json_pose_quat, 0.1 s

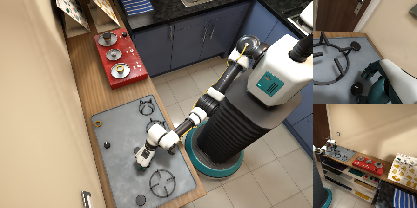R 672 -136 964, 0 0 -100, 97 23 0, 42, tips 15 18 124, 23 75 125, 7 75 125, -10 40 66, -22 39 60. Base. Camera 761 59 1975, -30 -38 -87, -78 63 0
{"arm": {"position": [0.672, -0.136, 0.964], "rotation": [0.001, -0.619, -0.786, -0.002], "gripper": 0.042, "thumb": [0.015, 0.018, 0.124], "index": [0.023, 0.075, 0.125], "middle": [0.007, 0.075, 0.125], "ring": [-0.010, 0.040, 0.066], "little": [-0.022, 0.039, 0.060]}, "base": [0.000, 0.000, 0.000]}

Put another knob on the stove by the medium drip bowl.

{"arm": {"position": [0.672, -0.136, 0.960], "little": [-0.021, 0.039, 0.060]}}
